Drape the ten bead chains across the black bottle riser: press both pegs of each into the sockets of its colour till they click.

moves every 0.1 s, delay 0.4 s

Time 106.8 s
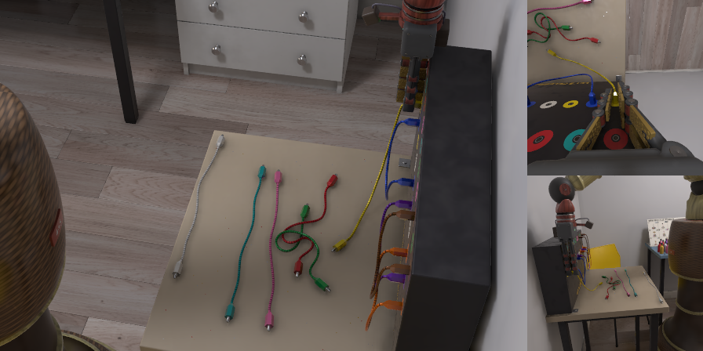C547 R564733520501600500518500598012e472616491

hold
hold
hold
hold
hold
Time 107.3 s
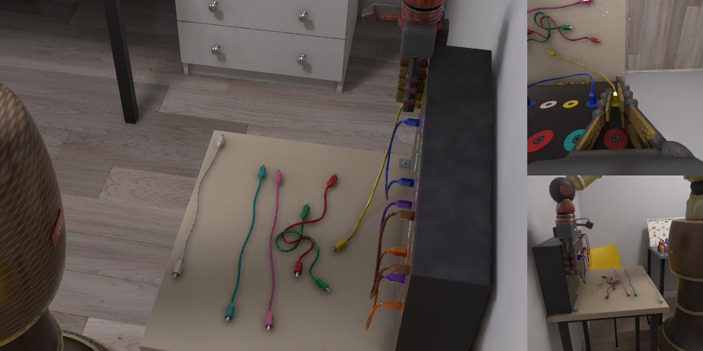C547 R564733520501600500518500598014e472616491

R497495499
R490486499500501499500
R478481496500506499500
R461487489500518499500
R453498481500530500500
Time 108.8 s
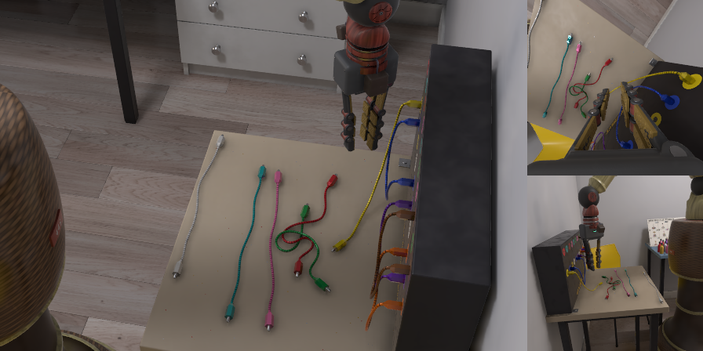C547 R540739499501600498595500531024e462599482

R492527468500541500500
R493532470500538500500
R494537477500529500500
R496535485500519499500
R497527492500509499500
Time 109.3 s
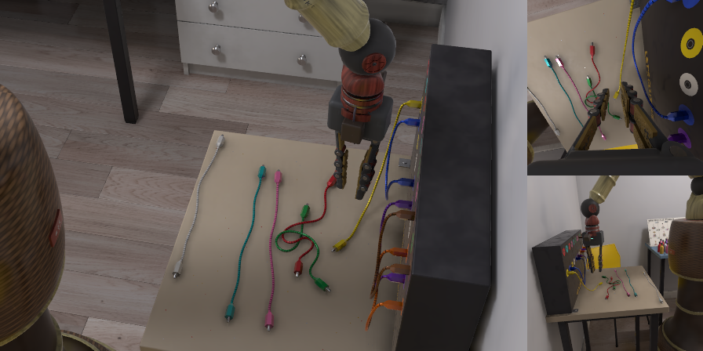C547 R538748484499600498593500463024e465602474

R499514497
R498505499
hold
hold
hold
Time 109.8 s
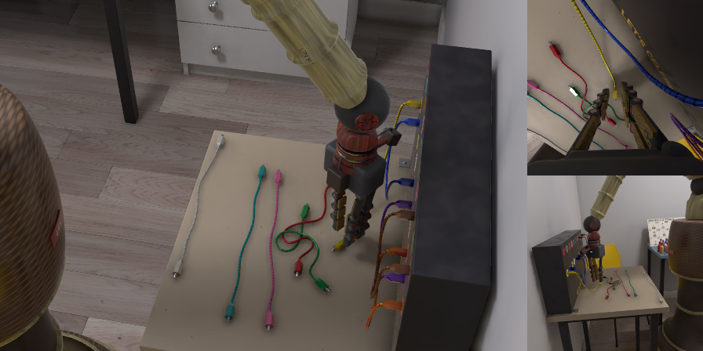C547 R536767473498600499567501425024e470614468

R499503500500499500500
R499507500
R499510500500499500500
R499509499
R498508499
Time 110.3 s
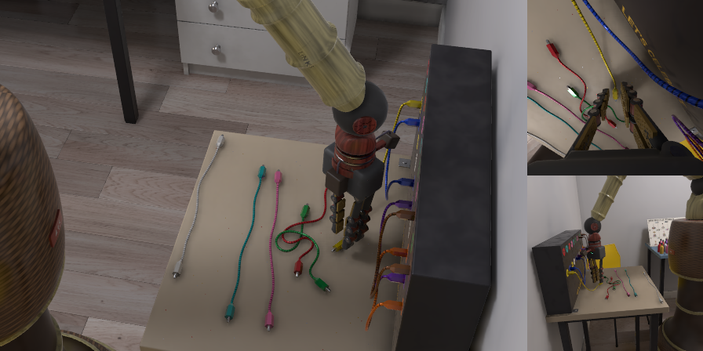C547 R535768473499600499567500426024e471615468

R499505499
hold
R498502500500500500490
R498502500500500500490
R498502500500500500490
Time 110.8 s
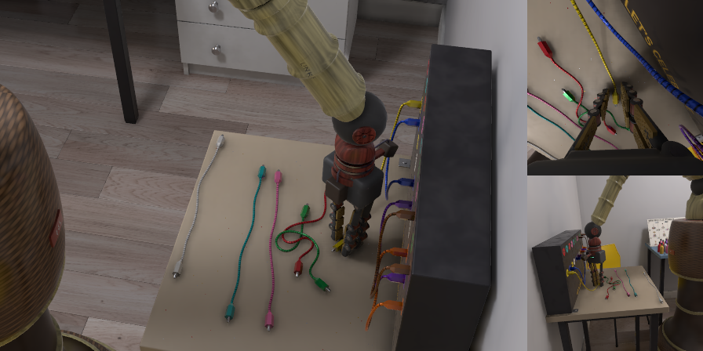C547 R535773473498600499568500427024e472619469

hold
hold
R498501499500500500481
hold
hold
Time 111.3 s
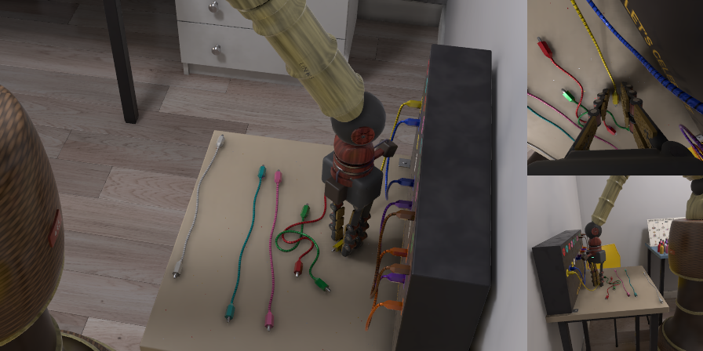C547 R535773474499600499568500427022e472619469

hold
hold
hold
hold
R498489500500496500500
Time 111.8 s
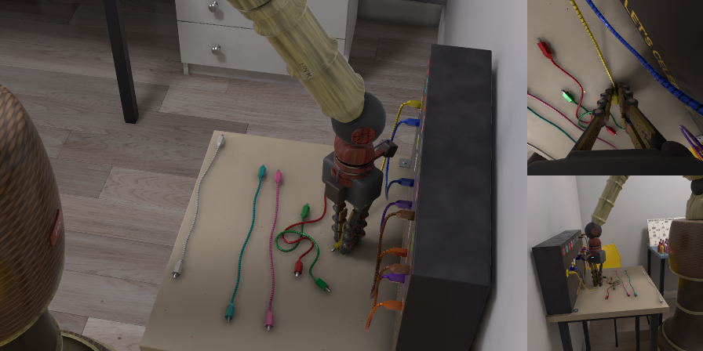C547 R535773474499600499568500427013e472619469

R499478502500491500500
R501467506500479500500
R500465510499467501500
R501468512499461501500
R503474514500460501500
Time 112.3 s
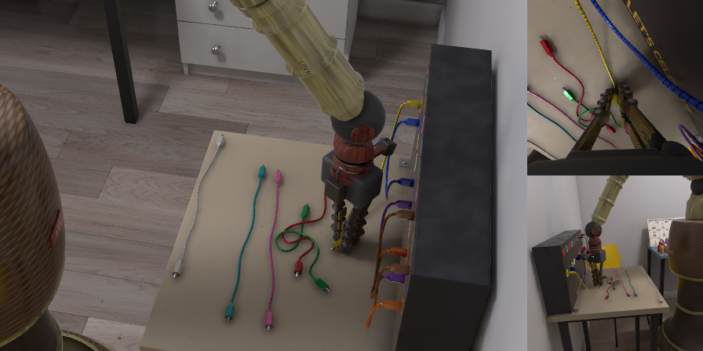C547 R535771474499600499571500429012e472619469

R503478514500460501500
R503479515500460500500
R502480514500460500500
R501480514500459500500
R502480515500459500500
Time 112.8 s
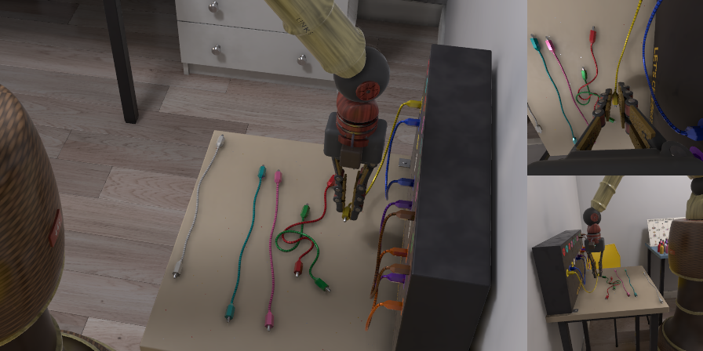C547 R537756480500600498599500483012e468608472

R502480515500460500500
R503479515500460500500
R505478516500460500500
R508477517500460500500
R514477516500462500500
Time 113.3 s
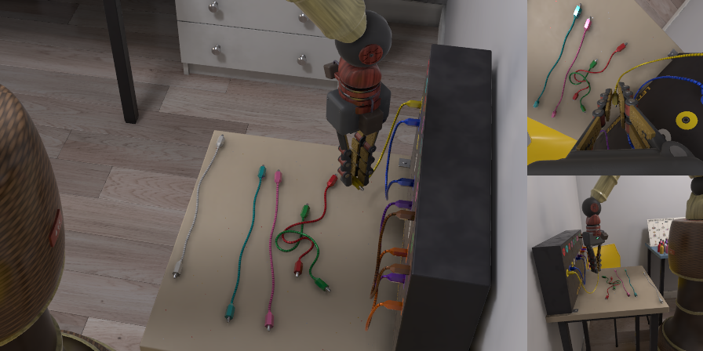C547 R538746488501600498584500554012e464602476

R525481510500471500500
R531488504500483500500
R528495499500492500500
R519498497
R508498497
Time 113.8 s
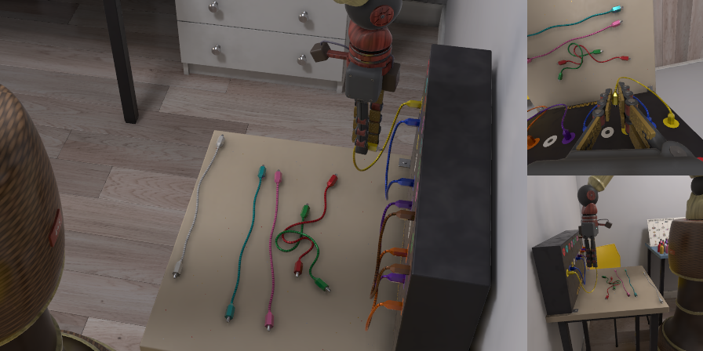C547 R544735497503600499529500596012e462598480

hold
hold
hold
hold
hold
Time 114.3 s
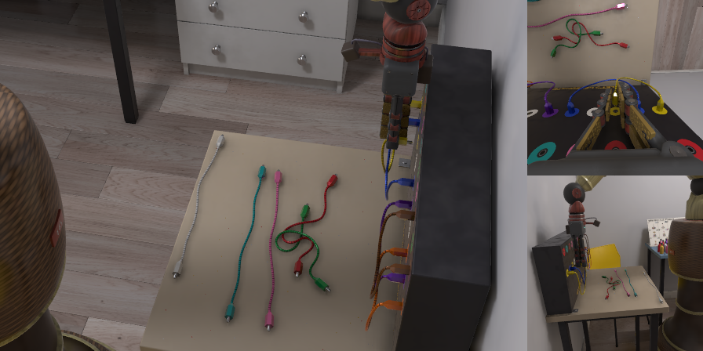C547 R555734497502600499518500598012e467604480

R499498499
hold
hold
hold
hold
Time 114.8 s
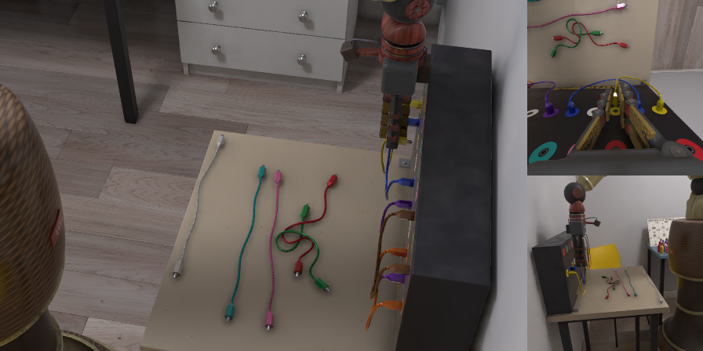C547 R555734497503600499518500598012e467604480

R501497499
R503497498501499500500
R506497497
R506498497
R507497497
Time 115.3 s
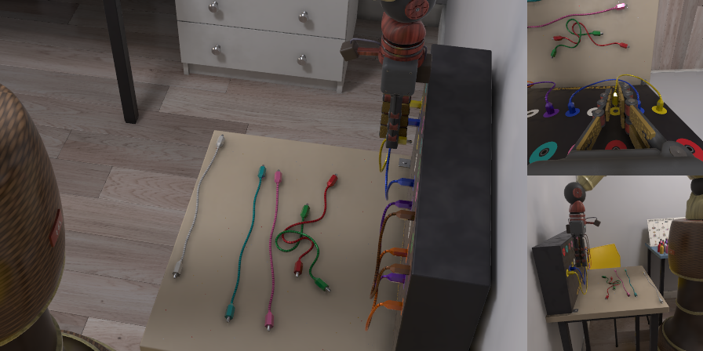C547 R555734497503600499518500598012e467604480

R507496497
R510495497
R513494497
R513494497
R510495497
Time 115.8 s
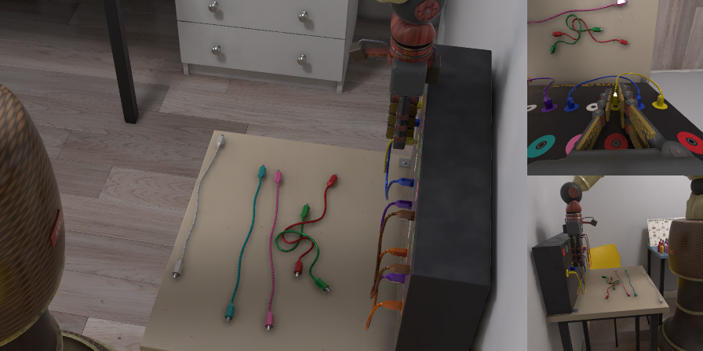C547 R557733496502600500517500598012e469606479

R503496499
R499497499
R498497499
R498496499
hold
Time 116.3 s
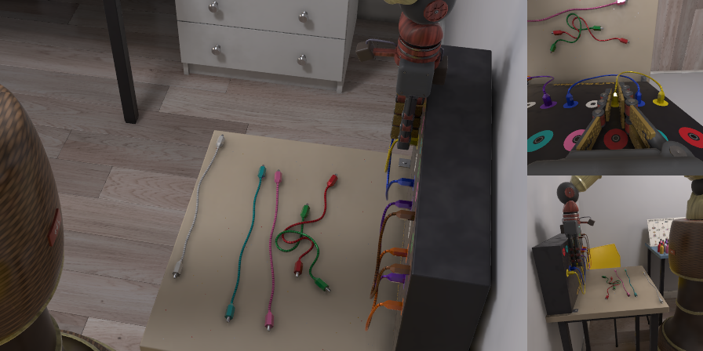C547 R559733496500600500517500599012e471609479

hold
R498496499499500500512
hold
hold
hold
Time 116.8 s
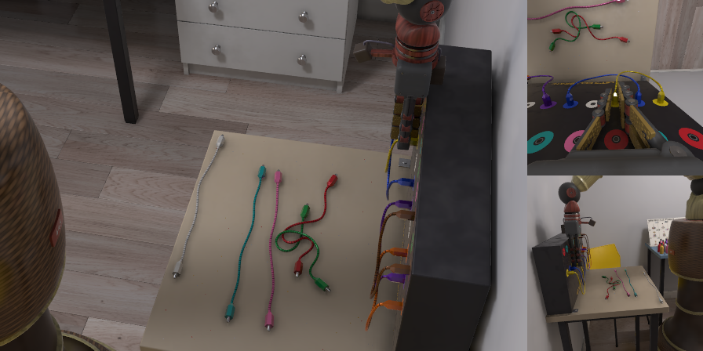C547 R559734496502600500517500599012e470607479

hold
R499499499
hold
hold
R495494500
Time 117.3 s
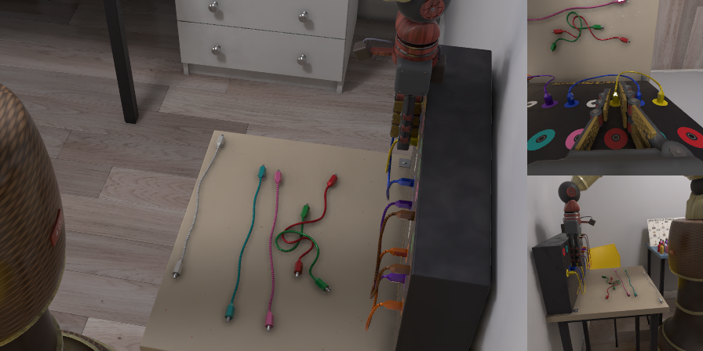C547 R559733496502600499517500599022e469606479

R489486502
R475482506501498499500
R457485511500494500500
R445494516500486500500
R442502520500478500500
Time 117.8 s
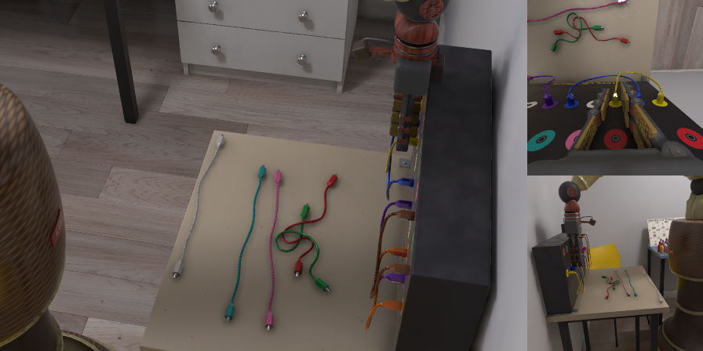C547 R559733496502600499517501599024e469606479

R443511522500472501500
R445515523500468501500
R446518524500464501500
R446518525500462501500
R447519526500462501500
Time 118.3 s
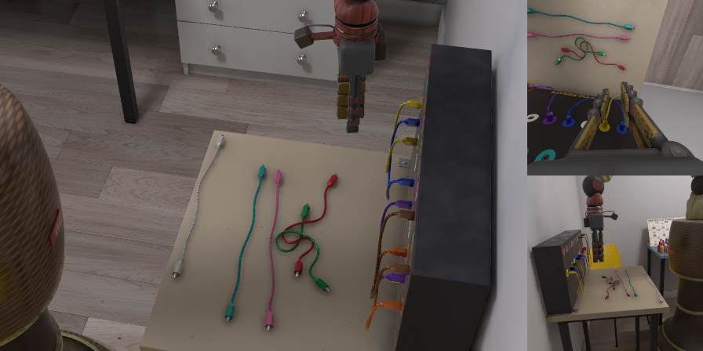C547 R534729504503600500493500600024e457591482

R448520527500462501500
R449522526500463501500
R450524526500465500500
R453528524500469500500
R456533522500474501500
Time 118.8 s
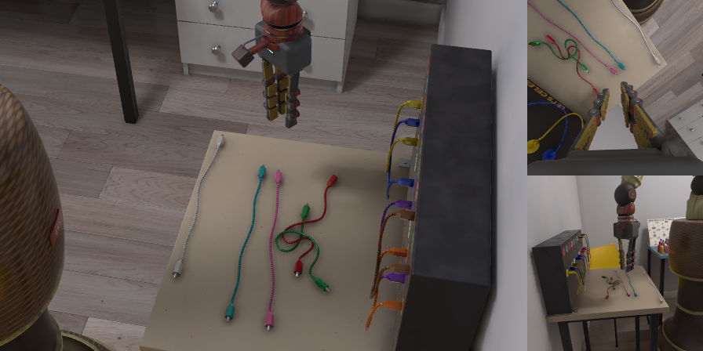C547 R506740518502600501433501574024e447586490

R465536517501481501500
R477535511501489500500
R488529505
R495520502
R498511500501500500500
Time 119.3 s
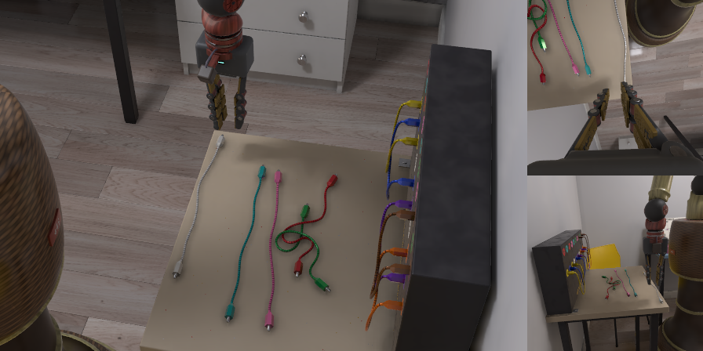C547 R482755531501600500403500526024e441591503

hold
hold
hold
hold
R500503499500501500500
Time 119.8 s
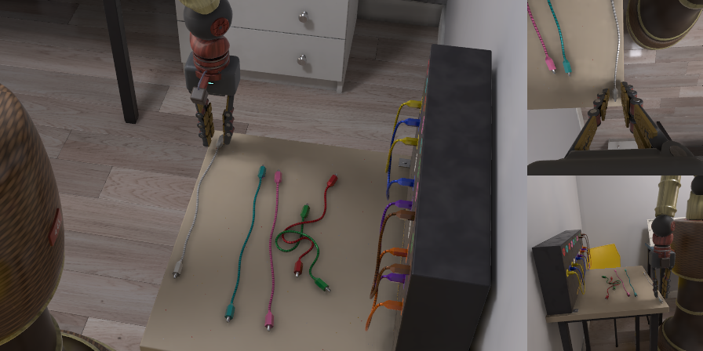C547 R477768533500600501402500520024e444601509

R500507499500502500500
R500510499
R500510499
R499508499
R499504499
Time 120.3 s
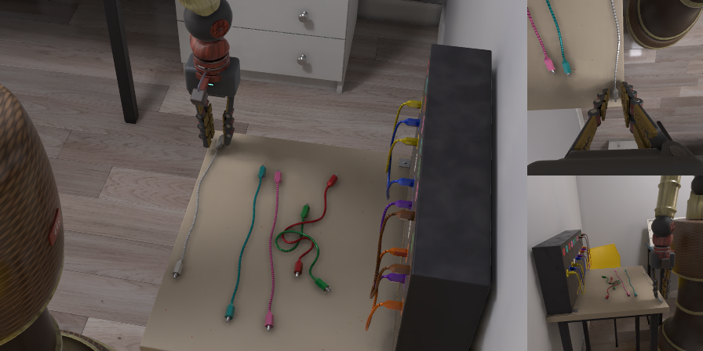C547 R477768533501600501402500520024e444601509

R498502499
hold
R499502499500500500476
R499502499
hold
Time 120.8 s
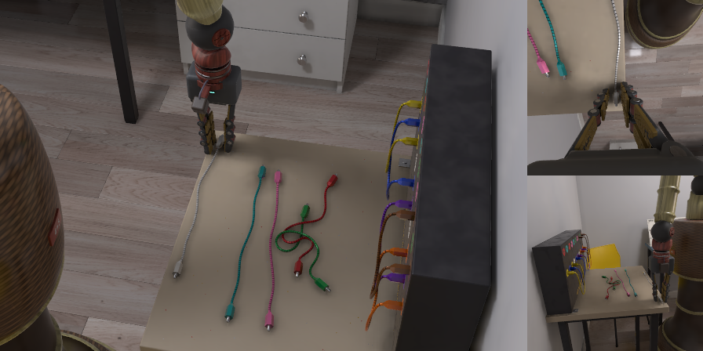C547 R478773533500600501402500522024e446605510

R498502499501500499500
hold
hold
hold
hold
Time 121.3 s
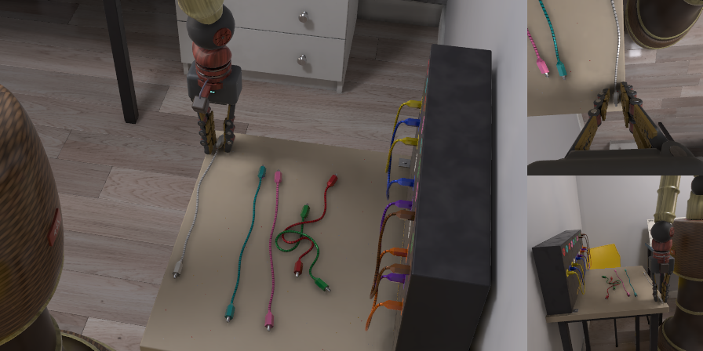C547 R478773533500600501402499522021e446606510

hold
hold
hold
hold
R501489496
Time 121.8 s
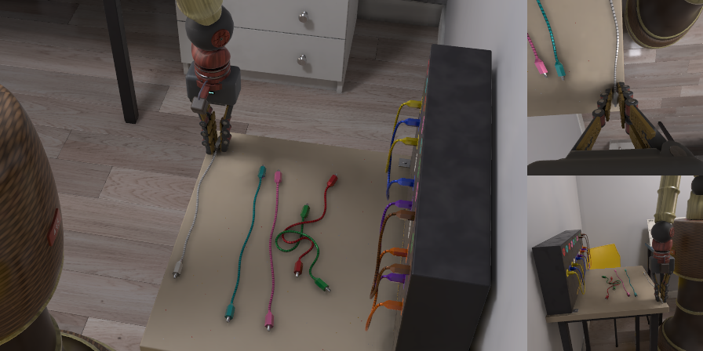C547 R477773533500600501402499522012e446606510

R502476491500502499500
R500460481500508500500
R498450471500515500500
R498446463500523500500
R497448457500530501500
R496451453500534501500
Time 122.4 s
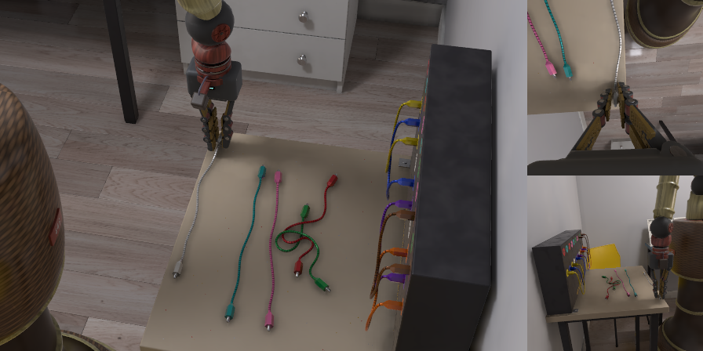C547 R478767531501600502403500524012e445602508

R495454451500537500500
R493455450499539500500
R492456448499540501500
R491458447499539501500
R490460446499537501500
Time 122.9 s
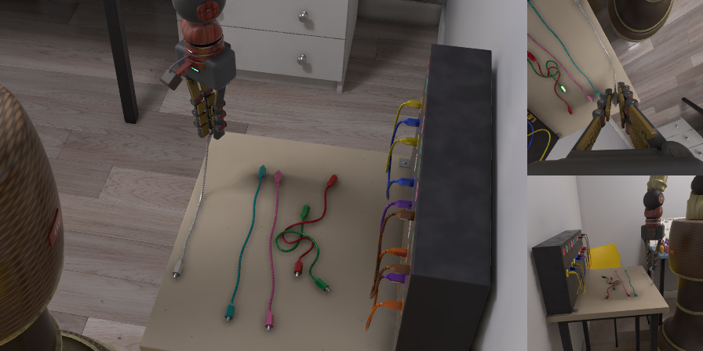C547 R477741510502600503426500567012e435580490

R489460445499534501500
R488460445499530501500
R487460446499523501500
R488459449498516501500
R489459457498509501500
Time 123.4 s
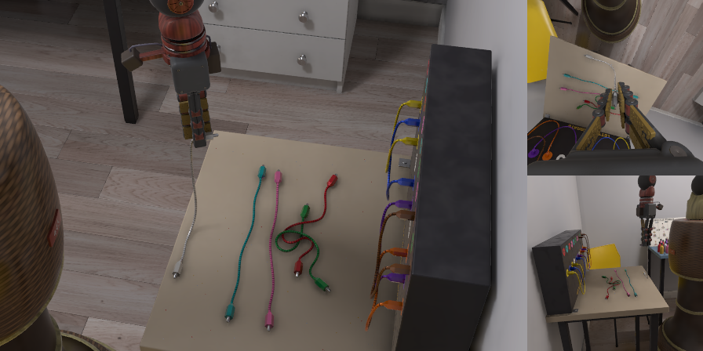C547 R473719483503600501485499599012e418563471

R494462465
R510469471
R528476473
R543483472
R550488470
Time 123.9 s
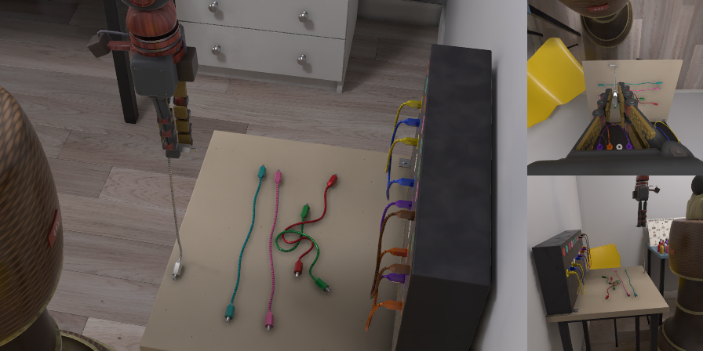C547 R468699458503600500516499599012e397552460

R550491469
R549493470
R548497470
R549501470
R550504470
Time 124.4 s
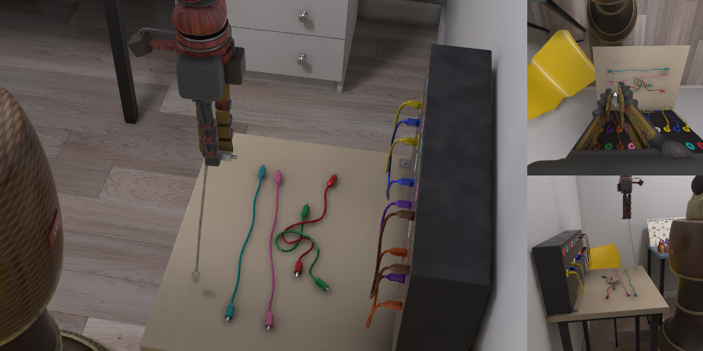C547 R487690444501600500516500599012e404553456

R550507472
R544510478
R534512489
R516510509
R500507529
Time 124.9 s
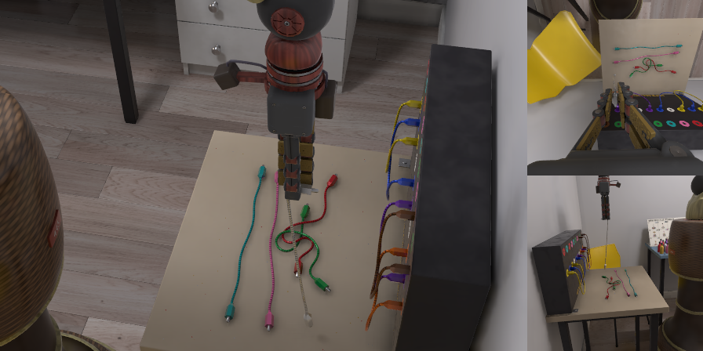C547 R513690428501600500516500599012e425561449

R491504540
R490504542500500499500
R491507540
R493512537
R496521532
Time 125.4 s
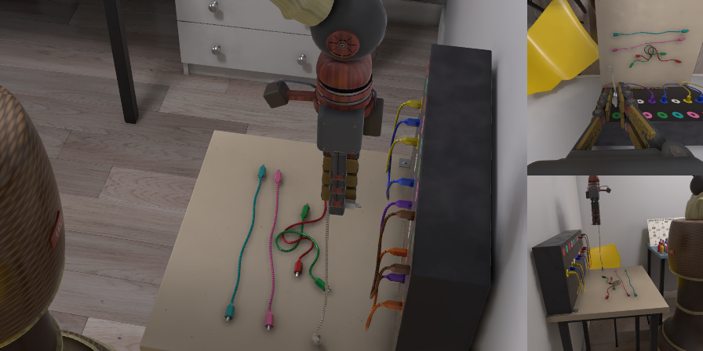C547 R525696431502600499516501599012e437568447

R499531526
R508544515
R518551505
R529552497
R536545493
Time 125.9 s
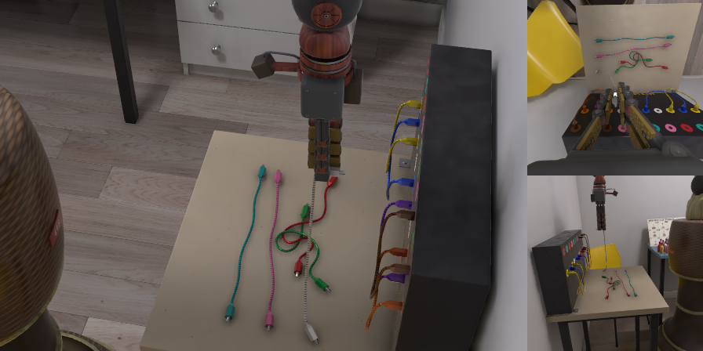C547 R521704451502600499516501599012e437568456

R538532491
R536520491
R528508493
R517502494
R508499496
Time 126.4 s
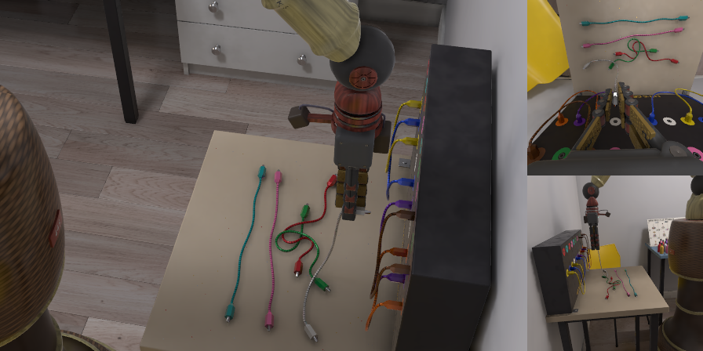C547 R533728453501600499516501599012e455586456

hold
hold
hold
hold
hold
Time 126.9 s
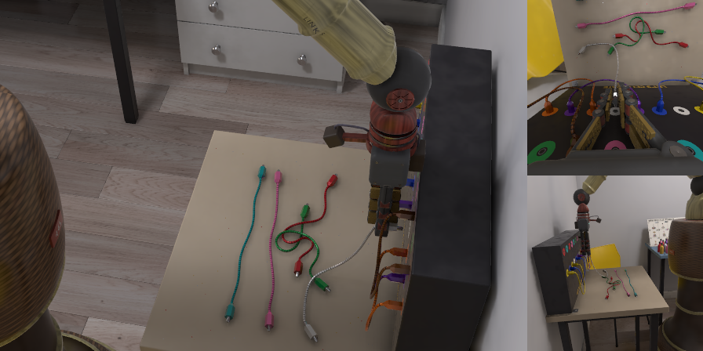C547 R546734450502600499516500599012e463596455

hold
hold
hold
hold
hold
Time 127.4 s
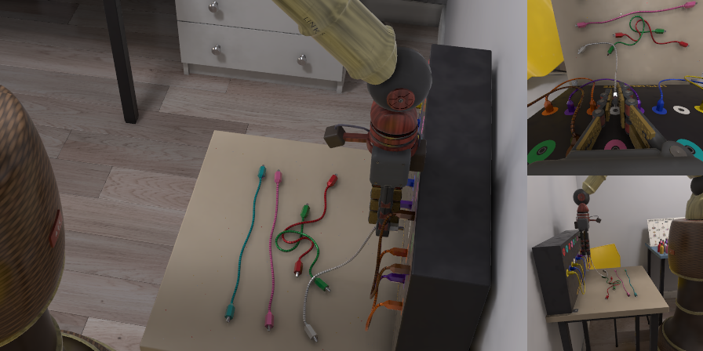C547 R546734450502600499516500599012e463596455

R501497499
R503497499501501500500
R505497498
R506498497500501500500
R507498498
R507497498
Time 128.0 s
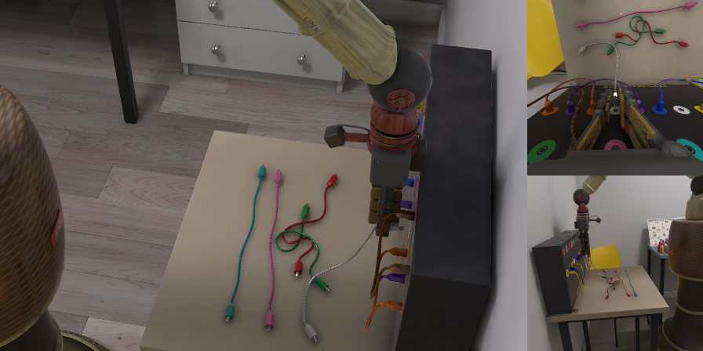C547 R546734450502600499516500599012e463596455

R510497497
R512496497
R511496497
hold
R504497498
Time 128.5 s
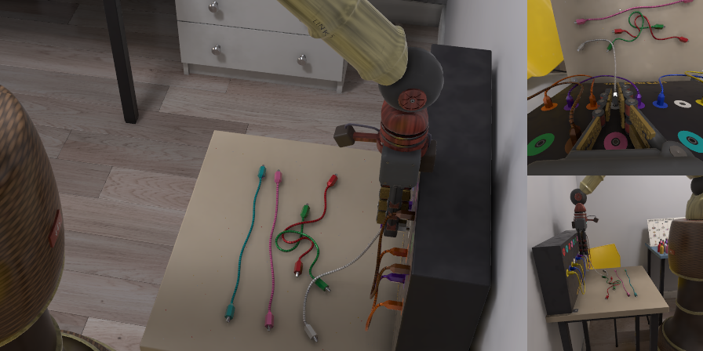C547 R549733449501600499517500598012e465598454

R499498499
hold
hold
R499498499
hold
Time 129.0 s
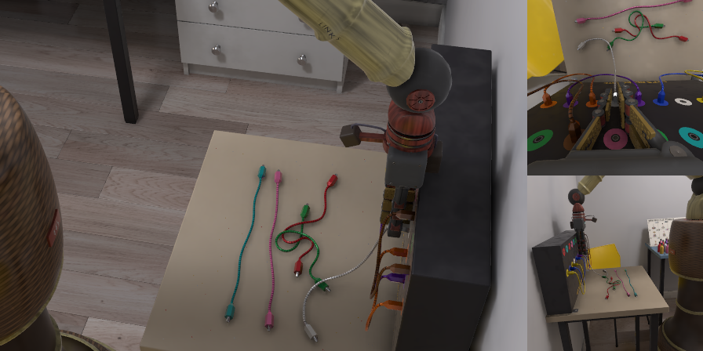C547 R550733449500600500517500599012e467600454

hold
R499498499500500499514
hold
hold
hold
hold
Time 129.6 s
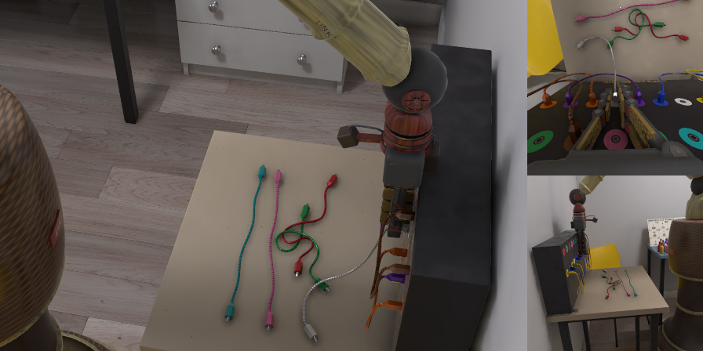C547 R550734449502600500517500599012e466599454

hold
hold
hold
R495493500
R488486501
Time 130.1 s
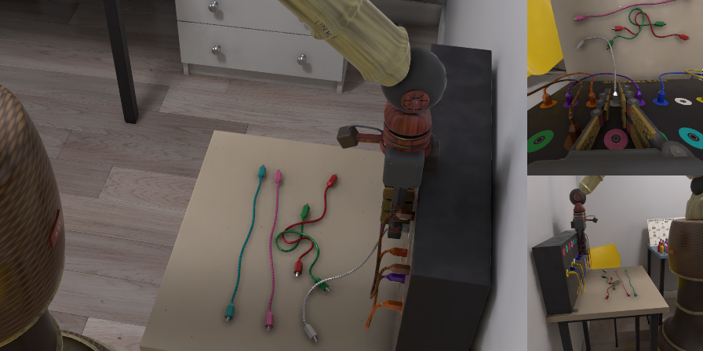C547 R550733449503600500517500599019e465598454

R473483502500505500500
R453487502500514500500
R442499497500524501500
R443514488501533501500
R456530477501538501500
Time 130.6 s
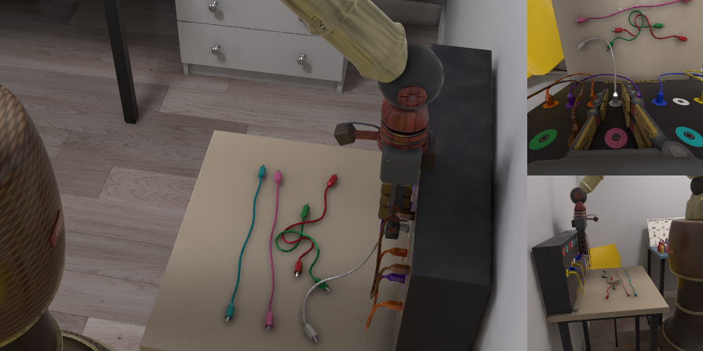C547 R549732449503600500517500599026e463595454

R473540467501540501500
R485547464500538501500
R490550467500536501500
R492549475500529500500
R495544485500519499500
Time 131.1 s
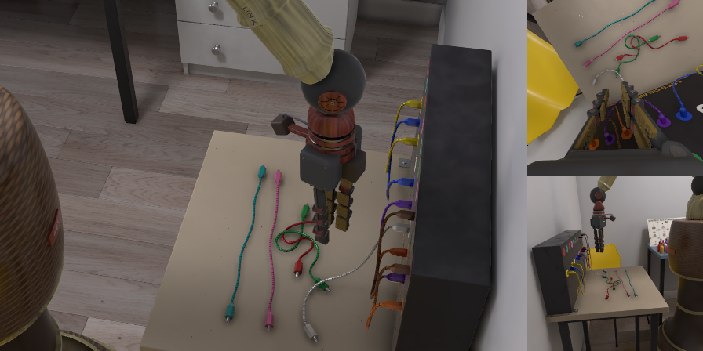C547 R525732447503600499554500584026e453586452

R497534493499510499500
R499523498
R499512500
hold
hold
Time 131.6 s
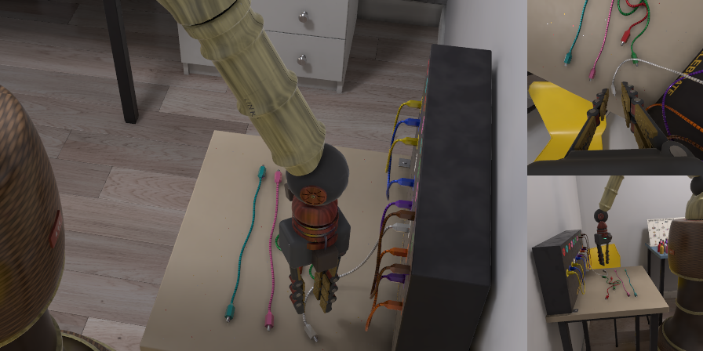C547 R518760431500600499594500535026e462602443

R500498500
hold
R499499500500495500497
R498500499500487500500
R497502499500485500500
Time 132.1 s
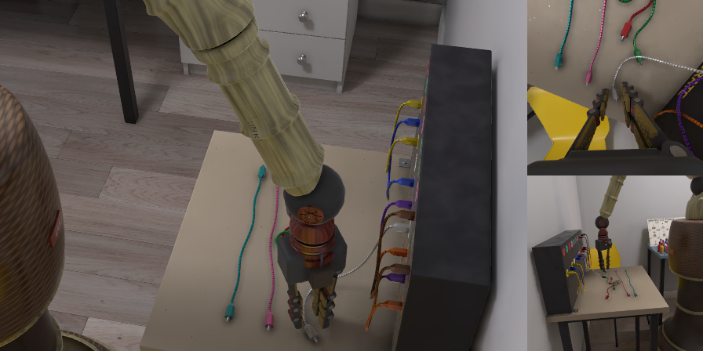C547 R518767430501600498595500532026e464608442

R497504499
R498507500
R499509500
R499509500
R499507500
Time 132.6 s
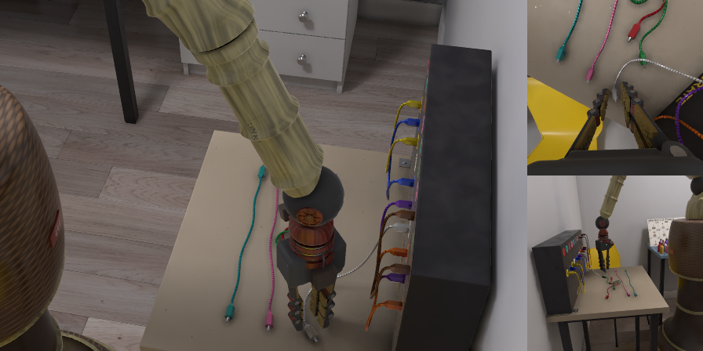C547 R518768430501600498589500545024e464608442

R499503500500500500477
hold
R498501500500500500500
hold
hold
